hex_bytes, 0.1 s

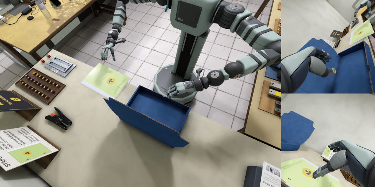R -247 690 647, 8 57 -82, -34 -75 -56, 81, tips 13 -11 103, 17 89 104, 3 89 105, -10 90 102. L 119 627 336, -47 88 -6, 87 47 13, 31, tips 13 -17 104, 18 -61 105, 3 -61 105, -10 -62 102. Base. Camera 1606, -6 87 48, 100 6 0

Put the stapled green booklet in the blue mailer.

8008008008008008000008008008008008008008008008008008008008008008008008008009B1800800800800800800800800800800800800800800800
